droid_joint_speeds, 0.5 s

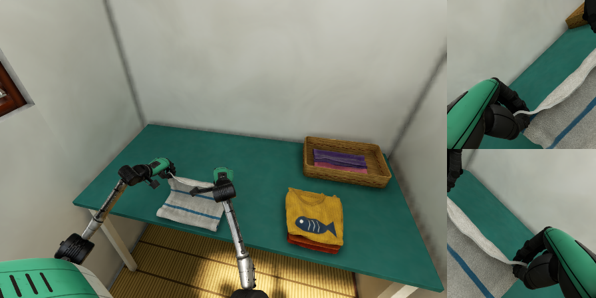R joints 84 25 -37 83 42 -67 13, 751 -109 944, 36 13 -92, 86 34 38, 0, tips 15 39 123, 22 54 126, 4 54 125, -13 48 122, -28 51 109. L joints 78 20 -29 88 30 -72 15, 746 119 938, 38 -10 -92, -89 24 -39, 0, tips 15 -40 123, 21 -54 125, 4 -53 125, -12 -48 122, -28 -50 110. Torso joints 106. Base. Camera 146 -350 1651, 74 26 -62, 31 -95 -4

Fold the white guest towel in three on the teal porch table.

[-0.16, 0.11, 0.01, 0.27, -0.03, -0.06, 0.11, 1.00, 0.000, 0.000, 0.000, 0.000, 0.000, 0.000, 0.000, 0.000, 0.000, 0.000, 0.000, 0.000, 0.000, 0.000, 0.000, -0.16, 0.07, 0.01, 0.23, -0.02, -0.06, 0.08, 1.00, 0.000, 0.000, 0.000, 0.000, 0.000, 0.000, 0.000, 0.000, 0.000, 0.000, 0.000, 0.000, 0.000, 0.000, 0.000, 0.000, 0.000, 0.000, 0.000]
